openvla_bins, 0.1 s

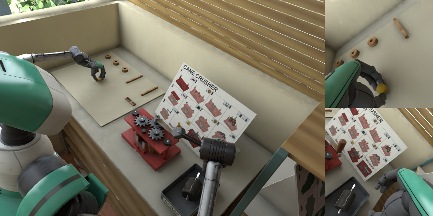R 140 171 698, -10 73 68, 52 -55 66, 44, tips 15 17 124, 23 76 126, 6 77 126, -10 40 66, -21 39 59. L -368 -168 1327, -9 73 67, -60 50 -63, 12, tips 15 -36 122, 23 -66 125, 5 -61 123, -10 -42 56, -22 -41 51. Base. Camera 846, 9 -72 -68

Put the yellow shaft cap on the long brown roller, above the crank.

128 128 128 128 128 128 118 128 128 128 128 128 128 128 128 128 128 128 128 128 128 128 129 124 124 128 128 128 0 128 129 128 128 128 128 128 127 128 128 128 128 128 128 128 128 128 128
